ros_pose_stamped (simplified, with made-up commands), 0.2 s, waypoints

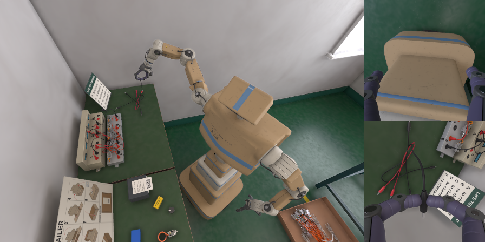R 202 -768 1055, 51 -20 -83, 85 -1 53, 4, tips 0 -11 129, 0 10 129. L 26 314 502, -13 -23 -96, 99 7 -15, 126, tips 0 75 146, 0 -74 147. Base. Camera 592 222 1890, -39 -47 -80, -79 62 2
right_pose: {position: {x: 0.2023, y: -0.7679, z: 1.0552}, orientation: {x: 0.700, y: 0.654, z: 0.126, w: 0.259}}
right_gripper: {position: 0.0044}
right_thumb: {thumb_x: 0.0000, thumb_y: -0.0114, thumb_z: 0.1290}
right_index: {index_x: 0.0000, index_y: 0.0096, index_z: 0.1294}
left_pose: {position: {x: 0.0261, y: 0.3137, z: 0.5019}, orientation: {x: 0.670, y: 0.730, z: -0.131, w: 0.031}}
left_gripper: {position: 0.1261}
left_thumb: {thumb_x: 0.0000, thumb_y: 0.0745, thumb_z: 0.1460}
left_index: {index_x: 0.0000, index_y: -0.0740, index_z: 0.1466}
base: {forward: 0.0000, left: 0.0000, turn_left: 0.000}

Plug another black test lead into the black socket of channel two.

right_pose: {position: {x: 0.2504, y: -0.7709, z: 1.1429}, orientation: {x: 0.594, y: 0.712, z: 0.127, w: 0.352}}
right_gripper: {position: 0.0000}
right_thumb: {thumb_x: 0.0000, thumb_y: 0.0022, thumb_z: 0.1199}
right_index: {index_x: 0.0000, index_y: -0.0126, index_z: 0.1141}
left_pose: {position: {x: 0.0260, y: 0.3136, z: 0.5019}, orientation: {x: 0.670, y: 0.730, z: -0.133, w: 0.031}}
base: {forward: -0.0003, left: 0.0003, turn_left: 0.000}
